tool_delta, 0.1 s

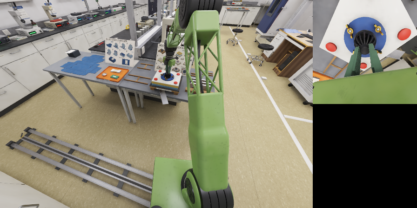R 111 555 893, 0 100 0, 63 0 -78, 22. Base. Head 5 49. Camera 704, 0 75 66, 100 0 0

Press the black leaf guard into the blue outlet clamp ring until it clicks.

R501501509500500500490 B500500500
